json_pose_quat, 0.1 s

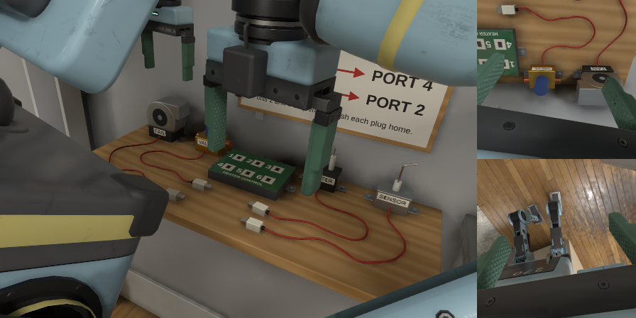R 319 -184 260, 0 0 -100, 0 -100 0, 110. L 526 208 236, 0 0 -100, 0 100 0, 110. Base. Camera 63 -361 433, 68 54 -49, 64 -76 5
{"right": {"position": [0.319, -0.184, 0.260], "rotation": [0.000, 1.000, 0.000, -0.001], "gripper": 0.110}, "left": {"position": [0.526, 0.208, 0.236], "rotation": [0.002, 0.001, -1.000, 0.000], "gripper": 0.110}, "base": [0.000, 0.000, 0.000]}

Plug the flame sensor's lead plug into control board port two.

{"right": {"position": [0.315, -0.185, 0.262], "rotation": [0.000, 1.000, 0.000, 0.000]}, "left": {"position": [0.522, 0.208, 0.238], "rotation": [0.000, 0.000, -1.000, 0.000]}, "base": [0.010, 0.000, -0.027]}
